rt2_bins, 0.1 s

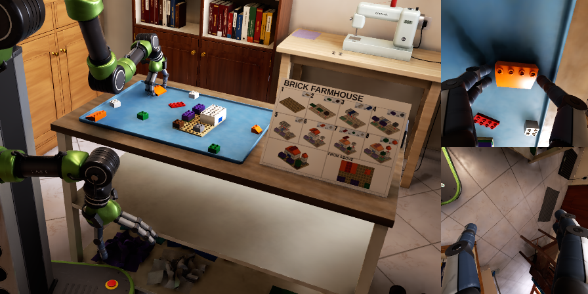R 307 -226 2, 52 -2 -86, 86 -3 52, 126, tips 0 -75 146, 12 74 147, -12 74 147. L 214 755 23, 0 0 -100, 44 90 0, 76, tips 0 47 145, 12 -46 147, -12 -46 147. Base. Camera 540 -1130 817, -2 87 -49, 100 6 7

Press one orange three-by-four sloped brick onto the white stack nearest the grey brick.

0 128 128 128 128 128 128 0 128 128 128 128 128 128 128 128 128 128 128 128 128 128 128 123 128 128 128 128 128 128 128 128 128 128 128 128
